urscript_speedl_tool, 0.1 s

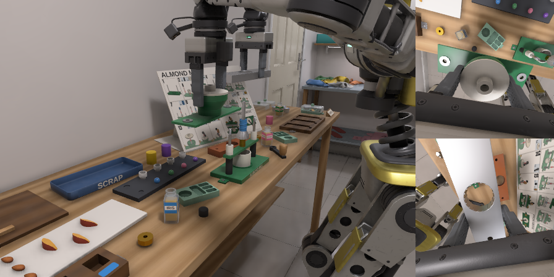R 141 100 986, 1 100 1, -70 0 72, 58. L 5 117 646, 0 100 0, 53 0 85, 76. Base. Camera 1193, 0 31 95, 100 0 0

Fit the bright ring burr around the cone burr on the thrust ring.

speedl(in_tool([0.217, -0.133, 0.057, 0.03, 0.01, -0.60]), a=5) # right
rq_move(145) # right
speedl(in_tool([0.000, 0.000, 0.000, 0.00, 0.00, 0.00]), a=5) # left
rq_move(103) # left
set_base([0.000, 0.000, 0.00])
